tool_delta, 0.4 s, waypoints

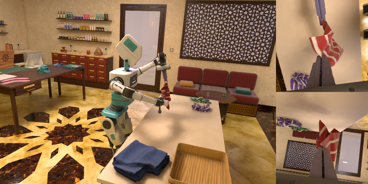R 290 657 1819, 35 28 89, -93 0 37, 2. L 304 486 1938, 25 97 -9, -92 26 31, 2. Base. Camera 857, 1 30 95, 100 -5 0

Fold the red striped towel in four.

R466504451500531496501 L500500499500500500501 B500500500
